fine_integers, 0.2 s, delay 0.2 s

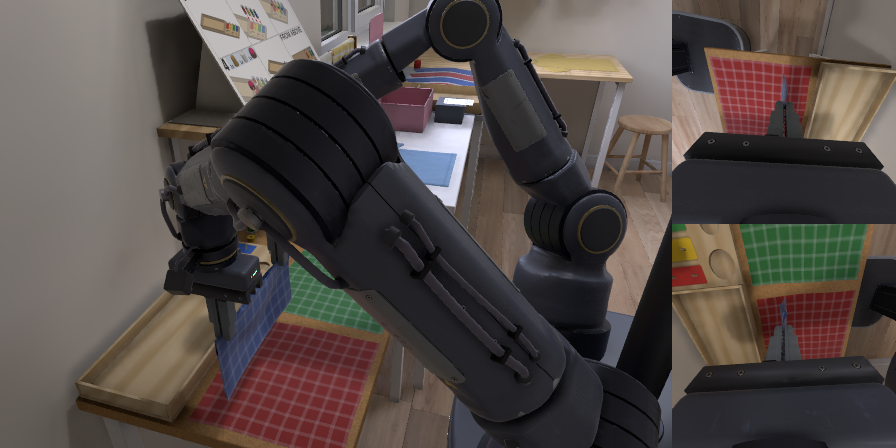R 512 -97 929, 0 0 -100, -100 -8 0, 2. L 498 96 929, 0 0 -100, 100 8 0, 2. Base. Camera 147 531 1405, 33 -80 -50, -93 -37 -1
51245,-9676,92863,23072,-21321,3,217,49820,9619,92945,-21294,-23075,-21,208,0,0,0

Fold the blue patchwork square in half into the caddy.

52998,-9614,92821,23253,-21485,295,103,51572,9717,92914,-21467,-23258,-486,0,1,8,0
